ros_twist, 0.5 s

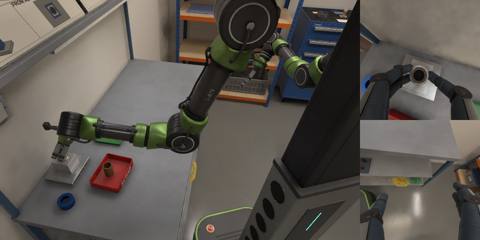R 652 -160 125, 42 44 -79, 89 -38 26, 126, tips 0 -75 146, 12 74 147, -12 74 147. L 282 773 114, 8 51 -85, 98 -20 -3, 26, tips 0 21 144, 12 -22 146, -12 -23 146. Base. Camera -391 482 796, 73 -19 -66, -24 -97 2

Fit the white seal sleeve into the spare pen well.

right_twist: {linear: {x: 0.000, y: 0.000, z: 0.000}, angular: {x: 0.00, y: 0.00, z: 0.00}}
right_gripper: {position: 0.126}
right_thumb: {thumb_x: 0.000, thumb_y: 0.000, thumb_z: 0.000}
right_index: {index_x: 0.000, index_y: 0.000, index_z: 0.000}
right_middle: {middle_x: 0.000, middle_y: 0.000, middle_z: 0.000}
left_twist: {linear: {x: -0.001, y: 0.001, z: -0.014}, angular: {x: 0.00, y: 0.00, z: 0.00}}
left_gripper: {position: 0.032}
left_thumb: {thumb_x: 0.000, thumb_y: 0.057, thumb_z: 0.023}
left_index: {index_x: 0.000, index_y: -0.051, index_z: 0.017}
left_middle: {middle_x: 0.000, middle_y: -0.054, middle_z: 0.018}
cmd_vel: {linear: {x: 0.000, y: 0.000}, angular: {z: 0.000}}
